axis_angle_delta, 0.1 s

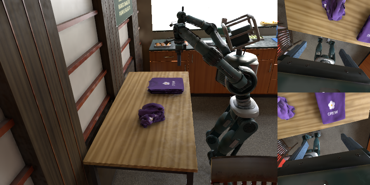R 419 -358 1316, 0 -1 -100, 1 -100 1, 110. L 429 131 1312, -1 -1 -100, 0 -100 1, 110. Base. Camera 423 1525 1811, 19 -87 -46, -98 -17 -7

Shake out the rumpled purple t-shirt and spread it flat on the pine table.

right position: 0.0 0.0 0.0
left position: 0.5 0.2 -0.9; rotation: -0.13 -0.14 -0.98 1.3
base: 0.0 0.0 0.0
